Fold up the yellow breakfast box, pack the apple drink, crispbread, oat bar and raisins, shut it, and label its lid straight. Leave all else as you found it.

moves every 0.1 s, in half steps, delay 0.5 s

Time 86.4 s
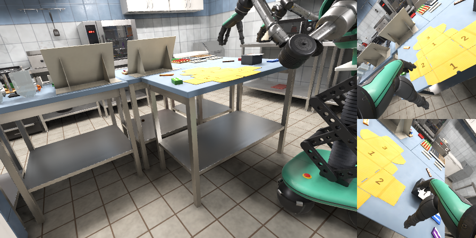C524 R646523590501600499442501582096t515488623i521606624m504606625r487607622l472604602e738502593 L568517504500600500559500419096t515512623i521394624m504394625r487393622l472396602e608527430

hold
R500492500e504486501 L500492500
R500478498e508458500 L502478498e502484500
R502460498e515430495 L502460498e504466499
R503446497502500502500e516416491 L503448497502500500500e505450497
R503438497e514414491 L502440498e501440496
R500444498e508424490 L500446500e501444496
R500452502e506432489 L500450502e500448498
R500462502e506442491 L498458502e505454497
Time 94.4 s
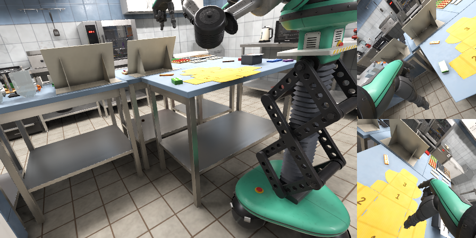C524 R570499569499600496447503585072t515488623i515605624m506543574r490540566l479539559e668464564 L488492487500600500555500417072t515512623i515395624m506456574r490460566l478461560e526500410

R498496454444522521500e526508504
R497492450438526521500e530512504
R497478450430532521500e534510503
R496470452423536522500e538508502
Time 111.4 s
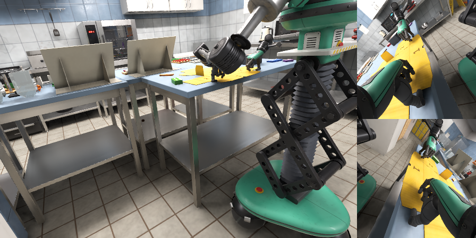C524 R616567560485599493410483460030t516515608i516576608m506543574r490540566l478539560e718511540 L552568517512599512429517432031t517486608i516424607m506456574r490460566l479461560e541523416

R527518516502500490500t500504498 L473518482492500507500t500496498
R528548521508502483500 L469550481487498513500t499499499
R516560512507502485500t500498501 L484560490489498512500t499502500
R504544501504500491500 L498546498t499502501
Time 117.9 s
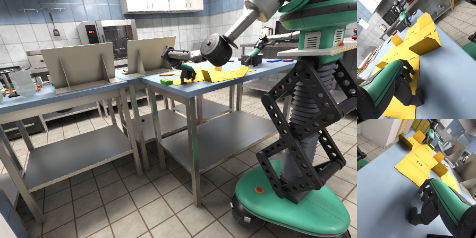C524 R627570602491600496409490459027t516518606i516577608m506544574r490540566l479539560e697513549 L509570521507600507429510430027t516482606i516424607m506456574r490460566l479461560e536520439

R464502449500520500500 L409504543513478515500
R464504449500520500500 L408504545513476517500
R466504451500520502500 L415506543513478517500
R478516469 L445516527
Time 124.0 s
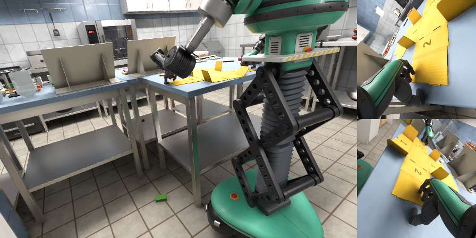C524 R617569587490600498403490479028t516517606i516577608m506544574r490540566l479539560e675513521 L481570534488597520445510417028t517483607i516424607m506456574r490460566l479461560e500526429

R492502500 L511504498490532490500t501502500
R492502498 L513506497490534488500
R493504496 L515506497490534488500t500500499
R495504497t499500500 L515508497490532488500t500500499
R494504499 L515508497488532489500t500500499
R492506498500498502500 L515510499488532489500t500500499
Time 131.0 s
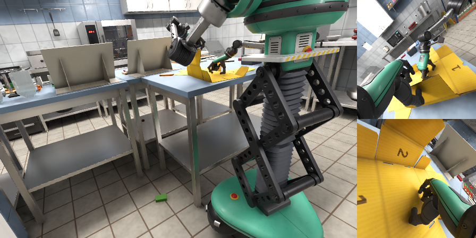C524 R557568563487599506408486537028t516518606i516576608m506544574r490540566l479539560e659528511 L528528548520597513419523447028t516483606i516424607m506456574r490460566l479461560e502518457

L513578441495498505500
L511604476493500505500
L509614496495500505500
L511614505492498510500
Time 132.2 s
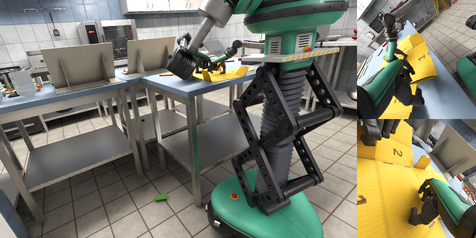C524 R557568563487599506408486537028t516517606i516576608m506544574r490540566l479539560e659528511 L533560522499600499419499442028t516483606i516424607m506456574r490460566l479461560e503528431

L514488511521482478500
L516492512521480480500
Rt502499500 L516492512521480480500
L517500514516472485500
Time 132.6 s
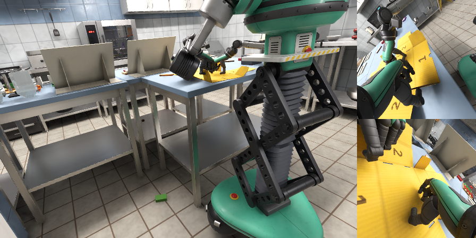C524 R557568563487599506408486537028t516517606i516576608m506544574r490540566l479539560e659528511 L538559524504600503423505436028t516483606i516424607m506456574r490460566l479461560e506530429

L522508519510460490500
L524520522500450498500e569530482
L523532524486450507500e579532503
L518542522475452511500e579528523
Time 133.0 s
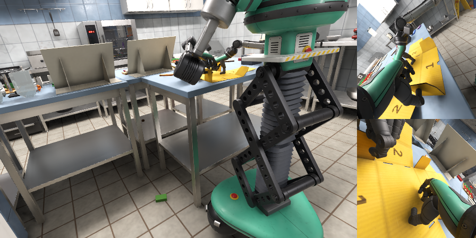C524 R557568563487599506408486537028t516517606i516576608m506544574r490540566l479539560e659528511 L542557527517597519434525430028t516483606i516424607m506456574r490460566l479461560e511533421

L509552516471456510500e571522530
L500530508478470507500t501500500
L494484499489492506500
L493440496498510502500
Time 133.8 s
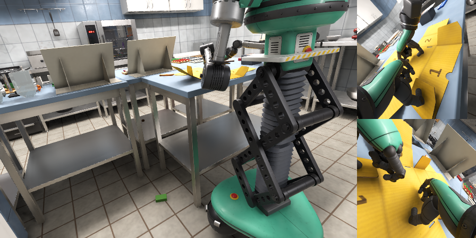C524 R557568563487599506408486537027t516518606i516576608m506544574r490540566l479539560e659528511 L548566533504599515477515404028t516483606i516424607m506456574r490460566l479461560e532541422

R596462539500460502500t499500500 L496472556496508499500
R607474544500458502500t498501500 L493490558
R609484546498464502500 L489508559500502500500
R586490537500476502500 L488516544
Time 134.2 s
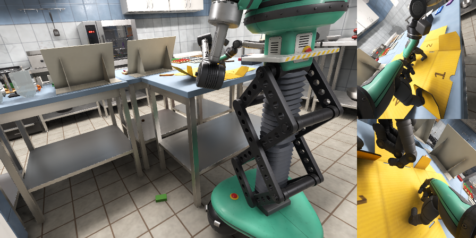C524 R558568563488599505407487535028t518517607i516576608m506544574r490540566l479539560e661527512 L546552533505599515467516407028t517483606i516424607m506456574r490460566l479461560e526540429

R547494520 L493510523
L499502506500500500500
hold
hold
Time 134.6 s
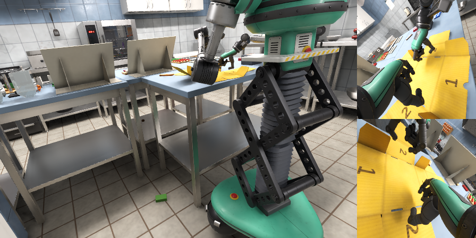C524 R577562570486599502402486510028t517517607i516576608m506544574r490540566l479539560e673519516 L545548544506599513463514408028t516483606i516424607m506456574r490460566l479461560e524537442

R541500519498492500500 L496514520
R582500538500484502500 L491528539e485486523
R610498551500480502500 L490542545e483486523
R608502548500480502500 L491550533
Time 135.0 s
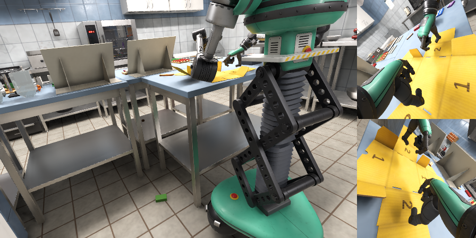C524 R585561574485599501401485503027t516518607i516576608m506544574r490540566l479539560e675518517 L544550548505599513463514408028t516483606i516424607m506456574r490460566l479461560e524537444

R597514542499476504500 L497560516
R581524532499472506500 L499558504
R548520517499478504500 L500540500
R519508508
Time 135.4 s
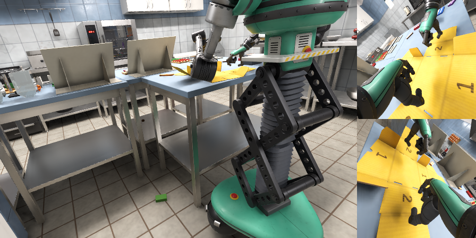C524 R595561579484599500401484497027t516518607i516576608m506544574r490540566l479539560e678515517 L542553553505599512463513408028t516483606i516424607m506456574r490460566l479461560e522535448

L500500500
hold
hold
hold
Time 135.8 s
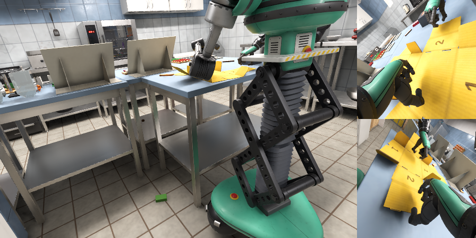C524 R614564586481598496404481480027t516518607i516576608m506544574r490540566l479539560e677513521 L542565556505599512463513408028t516483606i516424607m506456574r490460566l479461560e523535447

R498520498 L502516502
R495536495 L502530502
R487532493 L502528500
R483512494
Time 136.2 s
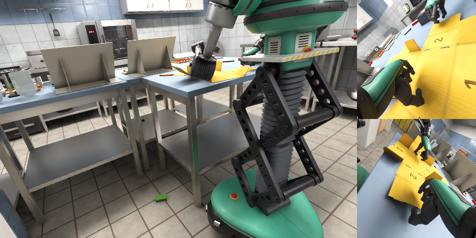C524 R615564587481598496404481478027t516518607i516576608m506544574r490540566l479539560e676512521 L542566556505599513463514408028t516483606i516424607m506456574r490460566l479461560e523535447

R477504491
R478500489t500499500
R480490489499500504500 Lt501501500
R481474492498500510500
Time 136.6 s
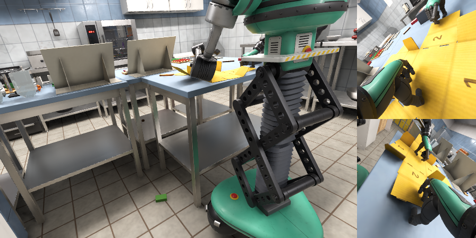C524 R614569586481598496404481478027t516518606i516576608m506544574r490540566l479539560e675514521 L542569556505599513463514408027t516483606i516424607m506456574r490460566l479461560e524536446

R483452494496500518500
R483436492493500523500
R481432492492500525500
R479438491495500523500
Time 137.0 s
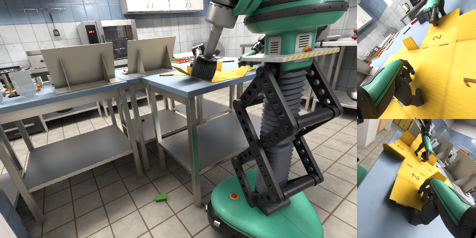C524 R609568584481598496404481478028t516517607i516576608m506544574r490540566l479539560e674515520 L542569556505599513463514408027t516482606i516424607m506456574r490460566l479461560e524536446

R477442491495500521500
R476440489496500520500t500501500 Lt501501500
R465430484497500514500
R451424479
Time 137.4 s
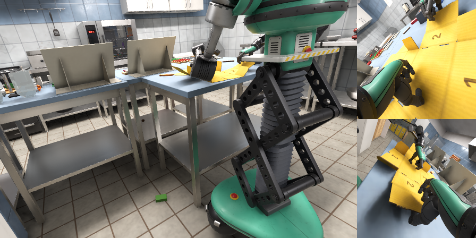C524 R606557583468594493408467479028t516517607i516576608m506544574r490540566l479539560e676515519 L542569556505599513463514408027t516482606i516424607m506456574r490460566l479461560e524536446

R436426474500500500500e495490511
R425438469501500494500
R425454467503500488500
R431468470504500482500t500500499 Lt501501501
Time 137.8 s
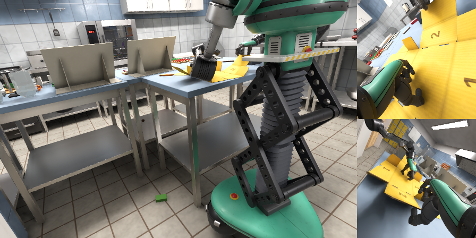C524 R600545580456589490413455480028t516517607i516576608m506544574r490540566l479539560e676516518 L542569556505599513463513408027t516482606i516424607m506456574r490460566l479461560e524536446

R438482474504500480500
R442488477504500480500
R444496477504500482500
R451494479504500482500
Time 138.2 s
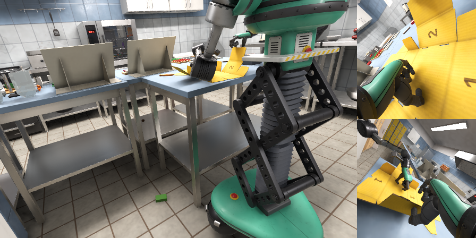C524 R586532575459591491412458480028t516517607i516576608m506544574r490540566l479539560e674514521 L542569556505599513463514408027t516482606i516424607m506456574r490460566l479461560e524536446

R485470482503502484500
R526444485503502488500
R560458468502502492500
R574490445501502494500
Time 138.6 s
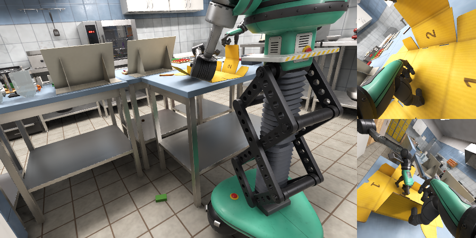C524 R575529570472596493407471479027t516518606i516576608m506544574r490540566l479539560e668511525 L542569556505599513463514408028t516483607i516424607m506456574r490460566l479461560e524536447

R581514432
R579518431501502496500e602488447 Lt500501500
R569538439499502496500t500499500
R554560450499502496500
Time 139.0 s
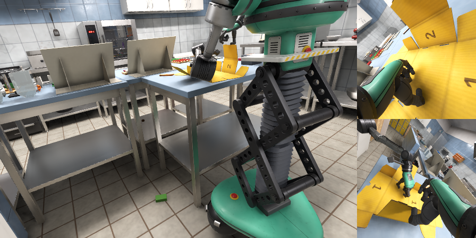C524 R577522566480598496404480479027t516518606i516576608m506544574r490540566l479539560e671508527 L542569556505599513463514408028t517483607i516424607m506456574r490460566l479461560e524536447

R533586472499500496500
R514600491
R502608500499500496500
R498608500501500494500
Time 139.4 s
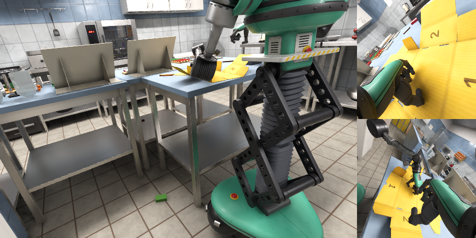C524 R593526552483598497403483481027t516518606i516576608m506544574r490540566l479539560e690507516 L542569556505599513463514408028t516483607i516424607m506456574r490460566l479461560e524536447

R494606499502496490500
R487600495503494484500
R475570491503494484500
R466536486505498487500
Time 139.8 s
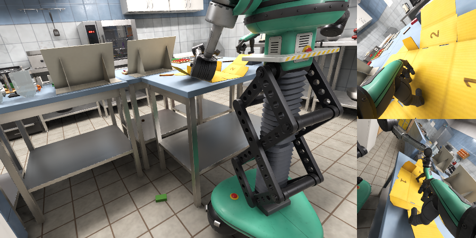C524 R597545549485599497403485481028t516517606i516576608m506544574r490540566l479539560e695509509 L542569556505599513463514408028t516483606i516424607m506456574r490460566l479461560e524536446

R466512486505500489500
R469500485503500488500
R474492488504500482500 Lt501502500
R475486491505502479500
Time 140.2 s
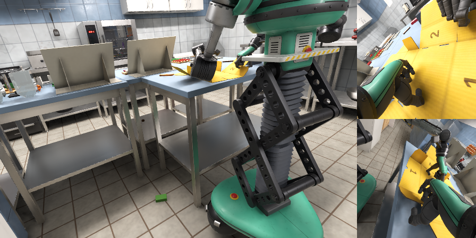C524 R595564547494600498403493478028t516517606i516576608m506544574r490540566l479539560e689515509 L542569556505599513463514408028t516483606i516424607m506456574r490460566l479461560e524536446

R475480492505506489500
R473476492500512502500
R477476495499514516500
R480478496497516524500 Lt501501500
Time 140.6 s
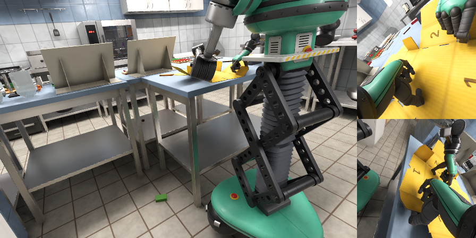C524 R589565545503600500403503477028t516517606i516576608m506544574r490540566l479539560e683518512 L542569556505599513463514408028t516483606i516424607m506456574r490460566l479461560e524536447

R482482496497514530500t500501500
R482484496497516532500
R482488496497516530500
R480490496498518528500
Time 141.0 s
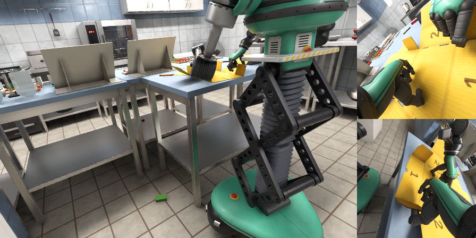C524 R584561543505600501401505484028t516517607i516576608m506544574r490540566l479539560e680518513 L542569556505599513463514408028t516483606i516424607m506456574r490460566l479461560e524536447

R479492493500518527500
R479496493500522527500
R473506494502534519500
R466516495500546508500t500500499
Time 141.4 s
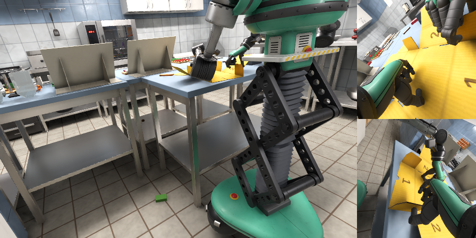C524 R580558543484599500401484495028t516517607i516576608m506544574r490540566l479539560e685520507 L542569556505599513463514408028t516483606i516424607m506456574r490460566l479461560e524536447

R464526496497550493500
R469538499494548480500
R479548504491546474500
R489546504490540473500
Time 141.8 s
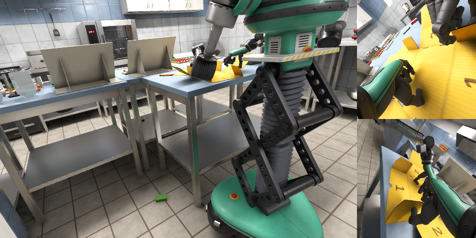C524 R575557542468595504406468511028t516518607i516576608m506544574r490540566l479539560e687523500 L542569556505599513463514408028t516483606i516424607m506456574r490460566l479461560e524536447

R499506504494520482500t501499500
R505460503497500493500t501499500
R510432502500486500500
R512426501502480500500e511484533 L502500498
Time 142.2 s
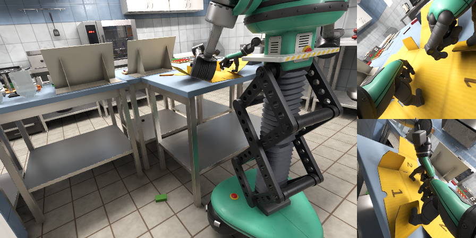C524 R570563542479597509412478542027t516518606i516576608m506544574r490540566l479539560e677533492 L542569556505599513463514408028t516483606i516424607m506456574r490460566l479461560e524536447

R518432502501468496500 L500480498500498500500
R524444501502458492500 L502456498500494500500
R531460499509454488500 L502446498498482500500t499500500e495496505
R534474493519456486500t499500500 L509456498494472499500t499499500e495494505
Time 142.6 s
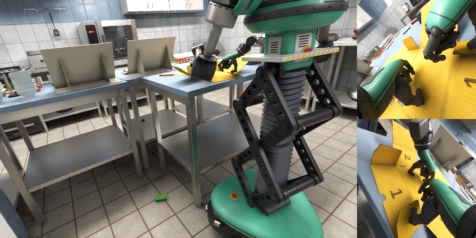C524 R570559542487599507413485547028t517517606i516576608m506544574r490540566l479539560e673534494 L542569556505599513463514408028t516483606i516424607m506456574r490460566l479461560e524536447

R535486489530462486500 L509470496494466501500e503498507
R534494487536466487500 L509476498494466501500e505498507
R532502486539468488500 L509480498494466501500e502498509
R527504488537472490500 L509480498494468499500e506498511
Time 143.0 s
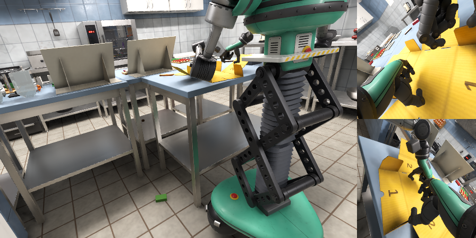C524 R575548542489599507403488523028t517517606i516576608m506544574r490540566l479539560e677528502 L542563556504599512468513406028t517483607i516424607m506456574r490460566l479461560e523535447

R518504492524482493500 L505490497496480499500
R507502495511492496500 L502496498
hold
hold
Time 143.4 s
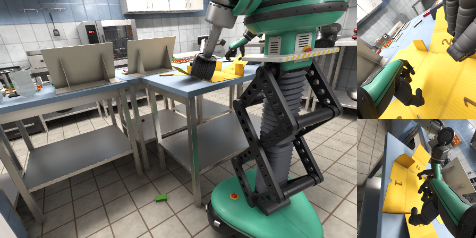C524 R582546541494596528400495496028t516518606i516576608m506544574r490540566l479539560e685522504 L544558555502600509490509401028t516483607i516424607m506456574r490460566l479461560e524535448

hold
R513502495515490497500 L504494499498486502500e498496508
R525506489532480493500 L506486499496474501500e494492517
R534508485541472489500 L511482498494466501500e493488523
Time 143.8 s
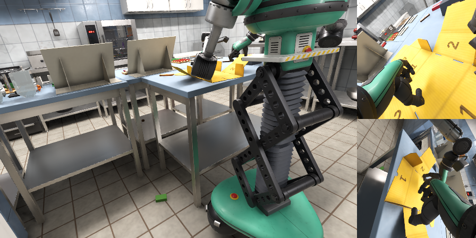C524 R584546540494592539401499487028t516518606i516576608m506544574r490540566l479539560e689520503 L545556555501600508499508400027t516483607i516424607m506456574r490460566l479461560e525535449

R532508486541474489500 L509484496494468501500e495488523
R520504492526482493500 L507488497496480499500e496492518
L502496500498492500500e498496508
hold
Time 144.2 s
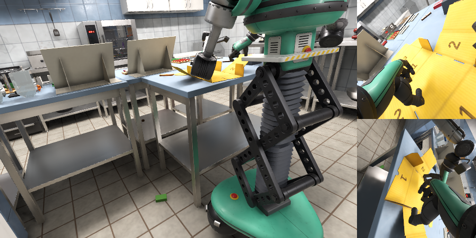C524 R586547539494588547402503481028t516518606i516576608m506544574r490540566l479539560e692518502 L545555555500600506507506400027t516483607i516424607m506456574r490460566l479461560e524534451

hold
hold
Lt500501501i500499503m500500501
Lt501505508i500493510m500499511r500501505l500501501
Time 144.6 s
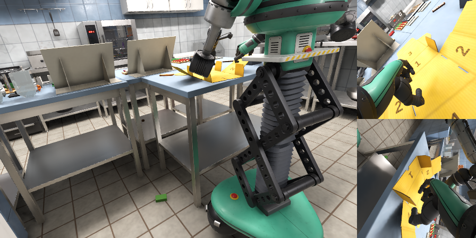C524 R591547538491578562405512471028t516518606i516576608m506544574r490540566l479539560e699513500 L546553555499600504522504403027t516483607i516424607m506456574r490460566l479461560e523533454

Lt502514515i501482516m499488532r499499525l501503513
Lt499523515i503477513m498459546r496473550l499491538
Lt499523508i504483506m499446537r497442548l494458546
Lt499514501i502493501m499457516r499443527l491438528
Lt499506499i502496499m500477501r501461504l495450505
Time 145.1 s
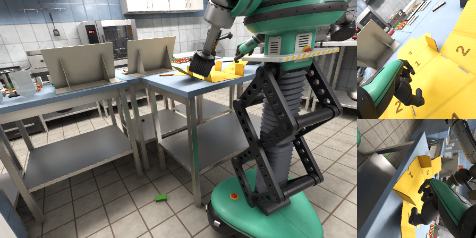C524 R591547538491578562405512471028t516518606i516576608m506544574r490540566l479539560e699513500 L546553555499600503522503403030t516484609i516421612m506457578r490460567l479461560e523533454

Li502497499m500488499r501482498
Lr500492498l500490495
hold
L500514500l500495497
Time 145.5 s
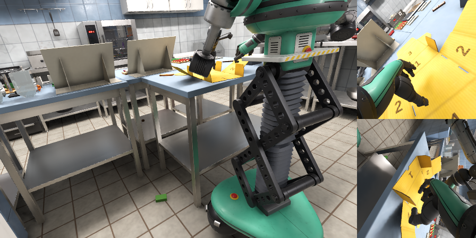C524 R591547538491578562405512471028t516518606i516576608m506544574r490540566l479539560e699513500 L546553555499600503522503403094t516510624i519397625m504406626r487411624l473423610e523533454

L498544502
L498568502l500498499
L498578502
L500560502
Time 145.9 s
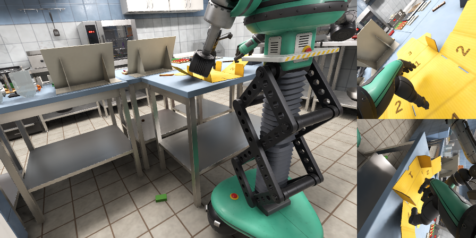C524 R591547538491578562405512471028t516518606i516576608m506544574r490540566l479539560e699513500 L546553555499600503522503403096t515512623i521394624m504394625r488394621l472398604e523533454

L500532500
L500516498
hold
hold
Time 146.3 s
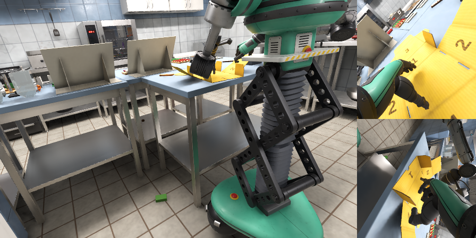C524 R591547538491578562405512471028t516518606i516576608m506544574r490540566l479539560e699513500 L546564555499600503522503403096t515512623i521394624m504394625r488393621l472396603e524534451

R502516500498500498500t501505500i501495500
R504530499497500497500 Lt501497501
R502540498i501495500 Lm500500501
R498540500498500500500i500495500 Lt502497501
R498540500t500501500 Lt502496501
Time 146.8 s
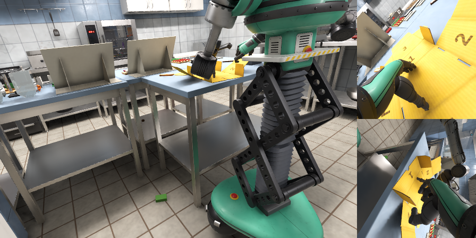C524 R591547538491578562405512471028t516518606i516576608m506544574r490540566l479539560e699513500 L546567555499600503522503403096t514514622i521394624m504394625r488393621l472396602e525534451

R498532502t500501500 Lm501500501
R498520502t500499500 Lt502496502
Rt500503499i500496498m500500499r500500499l500500499 Lt502495502
Rt500502500i500500499m500500501l500499500
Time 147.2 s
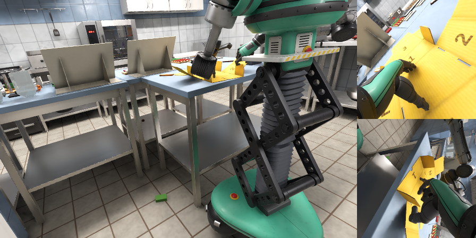C524 R591553538492579561405513471020t517522606i517571608m506544574r490540566l479539560e699514498 L546566555499600503522503403096t514514622i521394624m504394625r488393621l472396602e525534451

Ri500499499m499500500l500500499
Ri500502501m500500501l500500501
Rt501501500 Lt503495501
Rr500500501 Lt503495502
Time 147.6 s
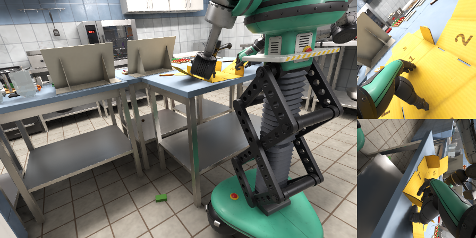C524 R591559537492579561405513471018t517523606i517568608m506544574r490540566l479539560e698515497 L546566555499600504522504403096t515514622i521394624m504394625r488393621l472396602e525534451

R499500504
R499500506 Lt503494502
Rl500500499
hold
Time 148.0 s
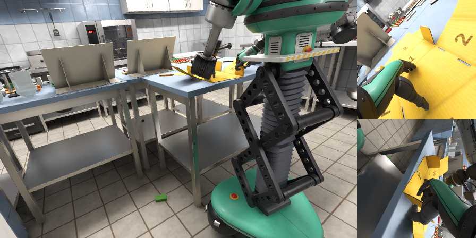C524 R591559537492579560405513471015t517525606i517568608m506543575r490540566l478539560e698515497 L546566555499600504522504403096t515513623i521394624m504394626r488393621l472396602e525534451

hold
hold
Lt503493502
Ri500499500 Lm500501500
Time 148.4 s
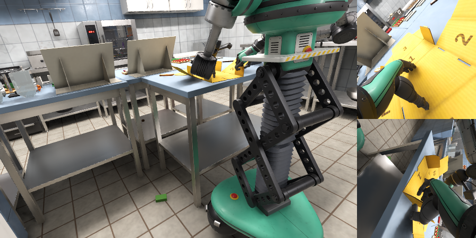C524 R591559538492579560405513471015t518526606i517568608m506543575r490540566l478539559e698515497 L546566555499600504522504403096t515513623i521394624m504393626r488393621l472396602e525534451

Rt500505500i500495500
hold
Ri501495500
Ri501495500 Lt503492502
Rt500501500i501495500
Rt500502500i500495500 Lt503491502
Rt500503500i500495500
Rt500504500i500495500 Lt502492502
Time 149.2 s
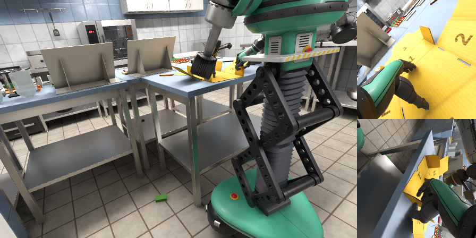C524 R591559538492579560405513471008t518531606i518563608m506543575r490540566l478539559e698515497 L546566555499600503522503402096t515513623i521394624m504393625r488393621l472396602e525534451

Rt500504500i501495500 Lt502494501
Rt500503500i501495500 Lt502495501
Rt500503500
R500502502t500501498i500497498m500500499r500500499 Lm501503501
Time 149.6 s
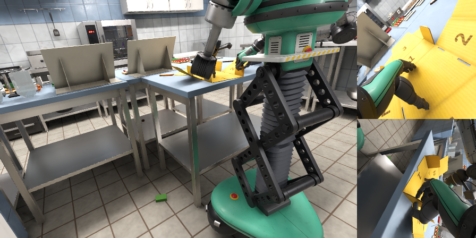C524 R591559538492579560405513471002t517533606i518557608m506543575r490540566l478539559e698515497 L546566555499600503522503402096t515513622i521394624m504393625r488393621l472396602e525534451

Rt501506496i501493495m500500497r500500497l501501498
Rt501510493i502490492
R494496507493500496500t501511494i502490493m500500497r500500497l501501497 L500516500
R489486512483502492500t501512494i502488492m500500497r500500497 Lm500503501
